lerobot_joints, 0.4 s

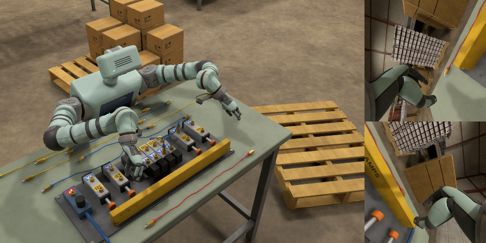R joints 121 64 -64 83 96 -118 71, 699 -272 146, 8 -45 -89, 100 -1 10, 19, tips 13 17 104, 12 62 105, 6 37 62. L joints 123 63 -66 82 97 -118 72, 699 256 145, 8 45 -89, -100 -1 -9, 19, tips 12 -17 104, 13 -61 105, 5 -36 62. Torso joints 73. Base. Camera 1395 -678 1036, -57 52 -63, 66 75 2
{"right_j1.pos": 120.9, "right_j2.pos": 64.1, "right_j3.pos": -63.9, "right_j4.pos": 82.7, "right_j5.pos": 96.0, "right_j6.pos": -118.1, "right_j7.pos": 70.6, "right_grip.pos": 24, "right_thumb_x.pos": 12.7, "right_thumb_y.pos": 17.2, "right_thumb_z.pos": 104.2, "right_index_x.pos": 12.4, "right_index_y.pos": 61.6, "right_index_z.pos": 104.7, "right_middle_x.pos": 5.5, "right_middle_y.pos": 36.9, "right_middle_z.pos": 62.4, "left_j1.pos": 122.6, "left_j2.pos": 62.5, "left_j3.pos": -66.1, "left_j4.pos": 82.1, "left_j5.pos": 97.1, "left_j6.pos": -118.0, "left_j7.pos": 72.1, "left_grip.pos": 23, "left_thumb_x.pos": 12.3, "left_thumb_y.pos": -17.5, "left_thumb_z.pos": 104.0, "left_index_x.pos": 12.9, "left_index_y.pos": -61.2, "left_index_z.pos": 105.2, "left_middle_x.pos": 5.1, "left_middle_y.pos": -36.4, "left_middle_z.pos": 62.0, "t1.pos": 72.5, "forward.pos": 0.0, "left.pos": 0.0, "turn_left.pos": 0.0}

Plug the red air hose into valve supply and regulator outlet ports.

{"right_j1.pos": 115.5, "right_j2.pos": 52.1, "right_j3.pos": -63.1, "right_j4.pos": 61.2, "right_j5.pos": 76.8, "right_j6.pos": -98.0, "right_j7.pos": 55.1, "right_grip.pos": 25, "right_thumb_x.pos": 12.8, "right_thumb_y.pos": 17.0, "right_thumb_z.pos": 104.2, "right_index_x.pos": 12.3, "right_index_y.pos": 61.5, "right_index_z.pos": 104.7, "right_middle_x.pos": 5.5, "right_middle_y.pos": 36.9, "right_middle_z.pos": 62.5, "left_j1.pos": 116.7, "left_j2.pos": 50.8, "left_j3.pos": -65.4, "left_j4.pos": 61.1, "left_j5.pos": 77.5, "left_j6.pos": -98.2, "left_j7.pos": 57.0, "left_grip.pos": 24, "left_thumb_x.pos": 12.3, "left_thumb_y.pos": -16.9, "left_thumb_z.pos": 104.1, "left_index_x.pos": 12.6, "left_index_y.pos": -61.2, "left_index_z.pos": 105.8, "left_middle_x.pos": 5.1, "left_middle_y.pos": -36.4, "left_middle_z.pos": 61.9, "t1.pos": 72.7, "forward.pos": 0.0, "left.pos": -0.1, "turn_left.pos": 0.0}
